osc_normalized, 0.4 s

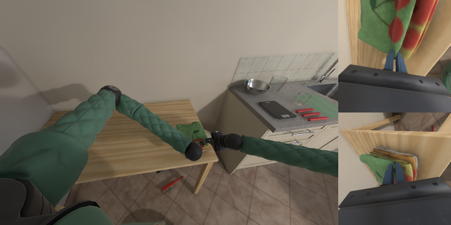R 672 -114 883, 47 47 -75, -67 -37 -65, 7. L 595 31 882, 61 22 -76, -68 -36 -65, 7. Base. Camera 146 18 1555, 73 19 -66, 25 -97 0

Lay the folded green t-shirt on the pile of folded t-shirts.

[-0.046, -0.019, -0.028, 0.027, -0.038, 0.000, 0.88, -0.043, -0.022, -0.031, 0.023, -0.030, 0.002, 0.88, 0.000, 0.000, 0.000]
